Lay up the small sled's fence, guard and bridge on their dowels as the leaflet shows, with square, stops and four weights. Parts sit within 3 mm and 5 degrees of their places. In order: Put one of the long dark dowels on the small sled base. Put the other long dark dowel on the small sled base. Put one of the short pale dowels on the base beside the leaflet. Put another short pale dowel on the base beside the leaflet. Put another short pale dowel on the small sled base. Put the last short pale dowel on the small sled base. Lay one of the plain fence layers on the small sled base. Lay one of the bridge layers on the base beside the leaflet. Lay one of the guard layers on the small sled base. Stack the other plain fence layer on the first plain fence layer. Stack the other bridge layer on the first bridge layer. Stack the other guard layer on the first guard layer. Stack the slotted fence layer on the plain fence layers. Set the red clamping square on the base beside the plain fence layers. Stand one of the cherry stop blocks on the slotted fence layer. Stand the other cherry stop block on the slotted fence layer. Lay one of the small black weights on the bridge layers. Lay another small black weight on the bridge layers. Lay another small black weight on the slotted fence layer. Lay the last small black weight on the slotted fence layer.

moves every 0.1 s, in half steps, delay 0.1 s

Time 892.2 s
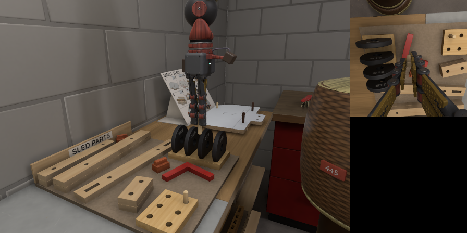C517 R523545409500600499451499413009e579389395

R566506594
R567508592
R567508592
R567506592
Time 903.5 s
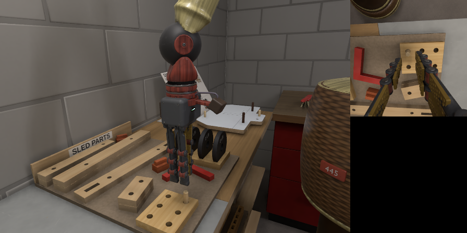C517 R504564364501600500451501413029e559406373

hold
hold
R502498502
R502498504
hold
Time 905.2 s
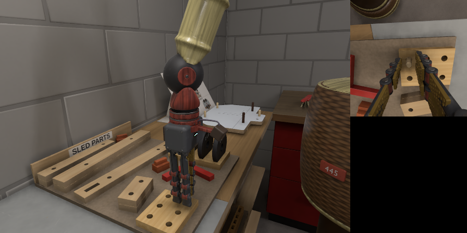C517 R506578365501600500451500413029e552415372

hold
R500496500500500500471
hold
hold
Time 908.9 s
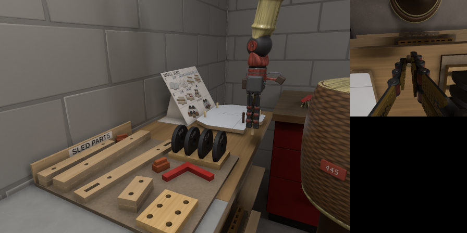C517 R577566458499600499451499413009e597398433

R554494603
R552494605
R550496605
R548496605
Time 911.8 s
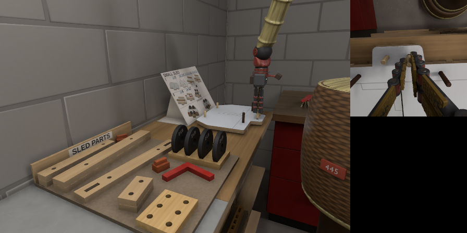C517 R603574523501600499452500413009e615418466

R500508496
R500506496502500502500
R500502498
hold
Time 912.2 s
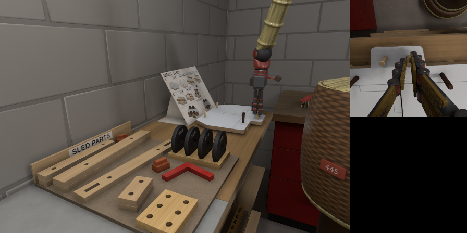C517 R603576522500600500452500412009e615419467

hold
Re495502514
hold
hold
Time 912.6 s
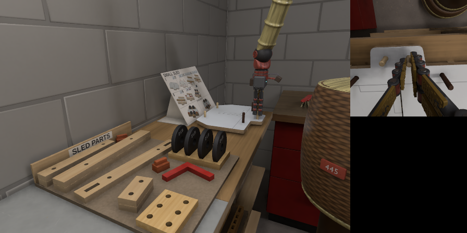C517 R603576522500600500452500413009e615419467

R500506498
R500516498
R500514498
hold
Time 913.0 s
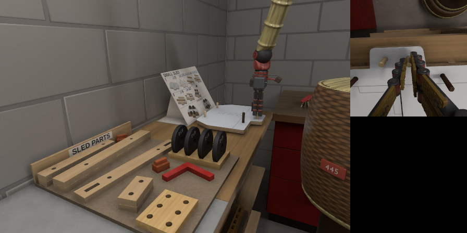C517 R603578523500600500452500413009e615420468

hold
R500502498500500500516
hold
hold
hold
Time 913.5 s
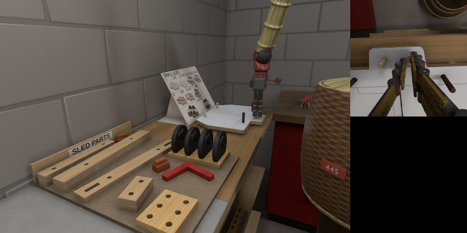C517 R603578523500600500452500413009e615421468

hold
hold
hold
hold
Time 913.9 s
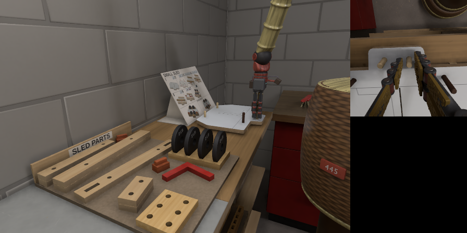C517 R603579523500600500452500413025e615421468

hold
hold
R500472500
R496446496
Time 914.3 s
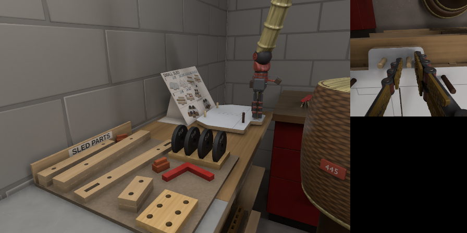C517 R603579522500600500452500413025e615420468

R477422487502506500500
R456424468500514500532
R427446456500520500500
R409476447498524500500
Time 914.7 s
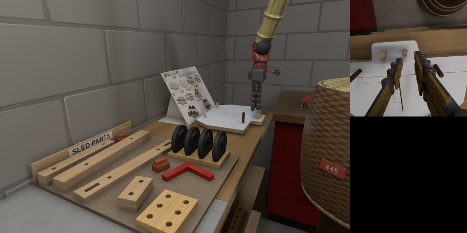C517 R595564518500600501444501417025e611409459

R398496442498526500500
R397498444498528500500
R400498442498528500500
R402494442498528502500
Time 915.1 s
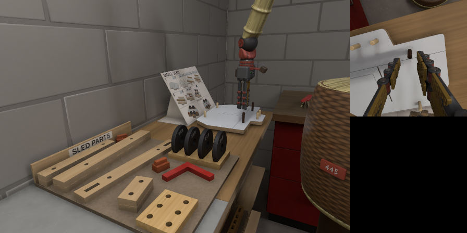C517 R576563508501600500431501428043e599408453

R402494440500526502500
R402494442500526502500
R403496444500528502500
R401496444498528502500
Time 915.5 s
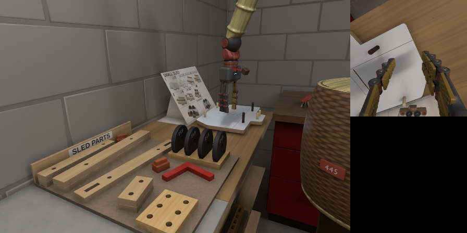C517 R556563496501600501418501442057e588407446

R403496444498528502500
R403496444498528502500
R402496442500526504500
R402496442500526504500
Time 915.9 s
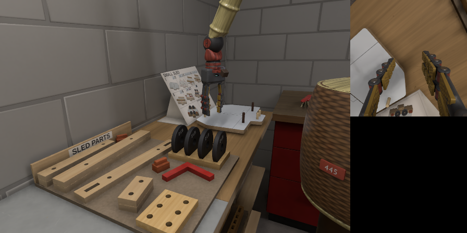C517 R535563485501600500408501460057e577409439

R404494441498528502500
R405494443498528502500
R403494444498526502500
R403494444500526502500
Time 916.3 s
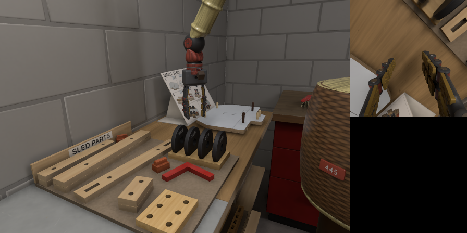C517 R515562473501600501402501478057e566412432

R403494444500528502500
R405496443500528502500
R405496443498526502500
R405494443498526502500
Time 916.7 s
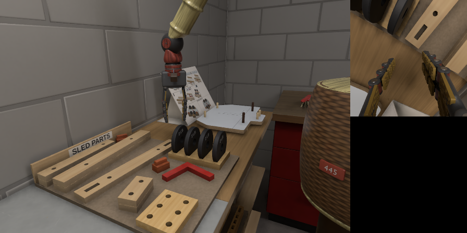C517 R494562462501600501400501498057e556417426

R405494443500526502500
R405494443500528502500
R405494443500528502500
R405494443500528502500
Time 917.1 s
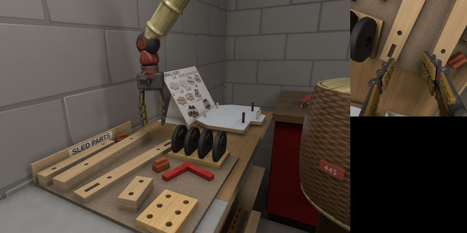C517 R474561451501600501402501518057e546424419

R405494443500526502500
R405496443500526502500
R407500445498526504500
R415508449498524502500
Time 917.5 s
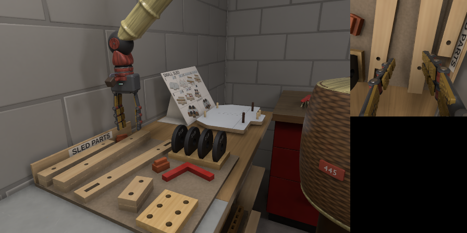C517 R453561439502600501407501536057e536435412

R440526463500518502500
R467540478500510502500
R492532492
hold
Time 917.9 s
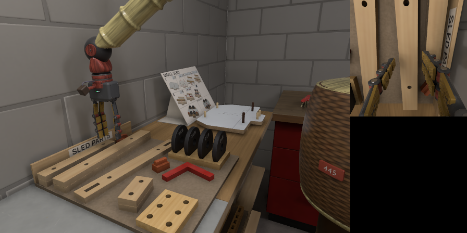C517 R442568432502600500411501546057e530447410

hold
R506494498500500502500
R504500496
R504514494
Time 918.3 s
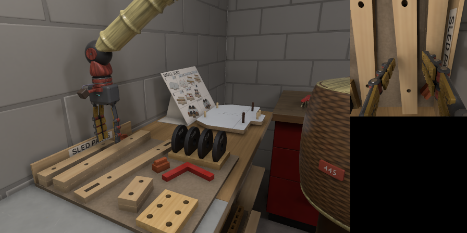C517 R442568433501600500411500546057e531446410

R508528492500500502500
R508534494
R506532496
R506528498
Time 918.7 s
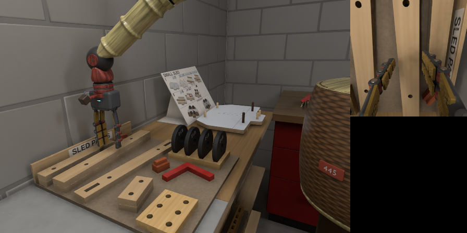C517 R442574432500600500411500546057e530450410

R506524498
R504512498
hold
hold
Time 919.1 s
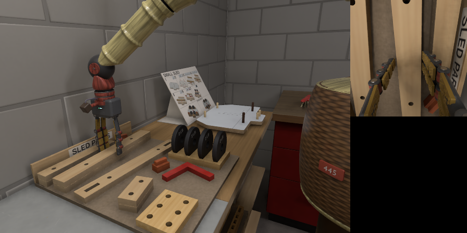C517 R442579431500600500411500546057e529453410

hold
hold
R502496500
R502496500500500500460
R504496500500500500460
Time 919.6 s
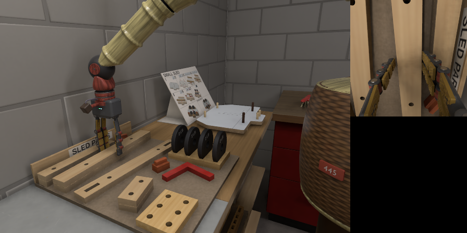C517 R442579431500600500411500546057e529453410

R504496498500500500460
hold
R504494498500500500460
R504496498500500500490
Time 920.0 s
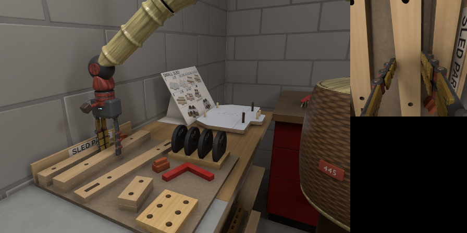C517 R442579431500600500411500546049e529453410

R504496498500500500490
R504496500500500500490
hold
hold
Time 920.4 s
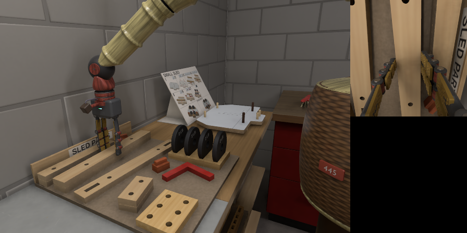C517 R443579431500600500411500546049e529453410

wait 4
R506494498
hold
hold
hold
R504468500
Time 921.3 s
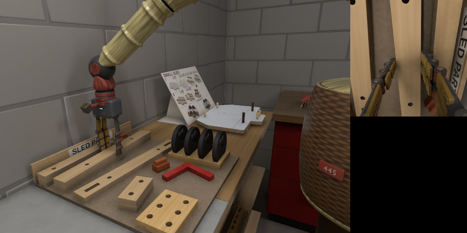C517 R443579431500600500411500546049e529452410

R506440502
R512408507
R527396512
R546396527
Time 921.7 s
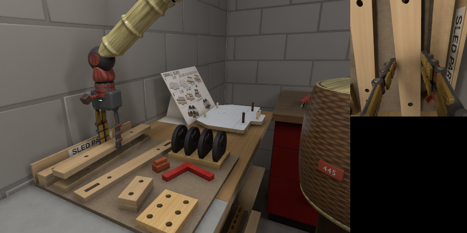C517 R445565433499600500411499546049e533440410

R564412540
R581440553
R588460559
R596480563500502498500
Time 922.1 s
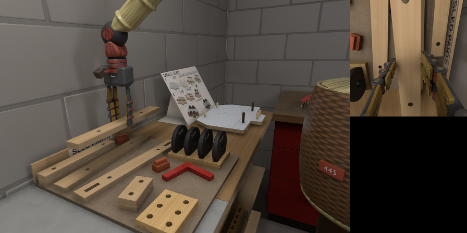C517 R460552443499600500411499546049e543423415

R596488563
R598494560
R598492560
R598494562
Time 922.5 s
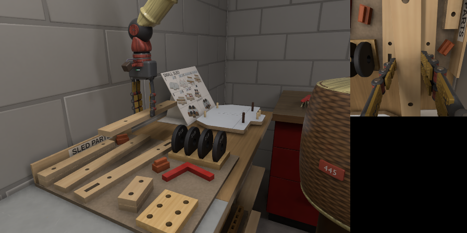C517 R477551454499600500412499547049e554415421

R598494562
R598494562
R596494561
R596492561
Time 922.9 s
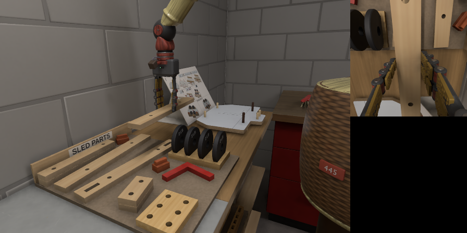C517 R499551469499600500412499547049e564409428

R598494560
R598494562500502500500
R596494563
R598494562
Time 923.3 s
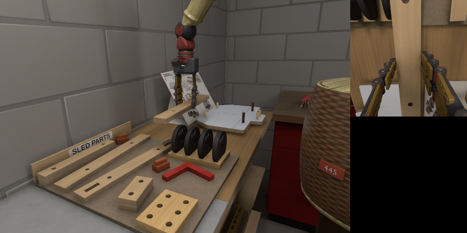C517 R518551482499600499412499548049e574405435

R596494563
R596494561
R596492561
R598494560
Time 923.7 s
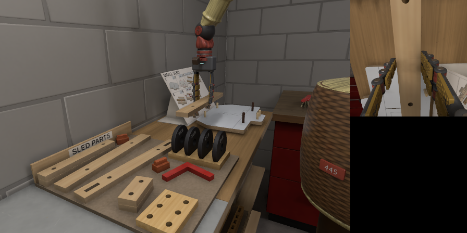C517 R535550493499600499412499548049e584403441

R598494562502502498500
R596494563
R596494563
R596494563
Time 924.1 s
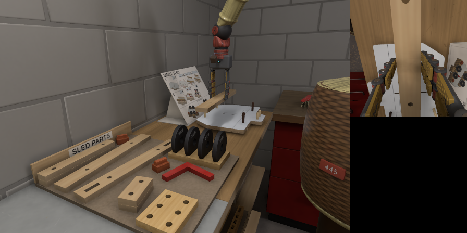C517 R555550506499600500412499548049e594403448

R598494562
R598494560
R596496561
R596496563
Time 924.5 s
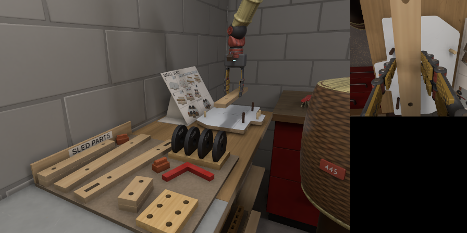C517 R575550519499600499412499548049e605404454

R594502561
R585528553
R569554544
R544566526
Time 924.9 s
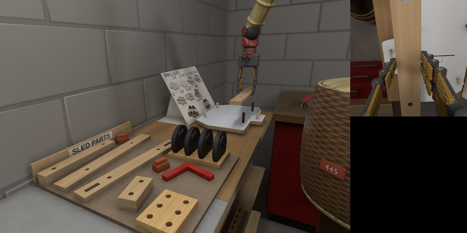C517 R592554531499600499412499548049e613411463

R519560511
R504536500
hold
hold
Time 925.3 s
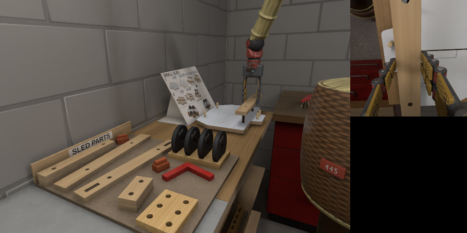C517 R597565534499600499413500548049e613416467

hold
hold
hold
R498498500
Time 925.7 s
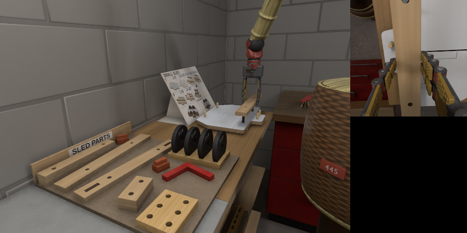C517 R597565534499600500412500548049e613416467

hold
R498496498
hold
hold
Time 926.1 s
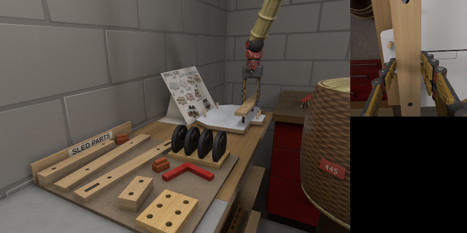C517 R596565534499600500412500548049e613417467

hold
R496500500
R494506502
R494510502500500498500
R498508500
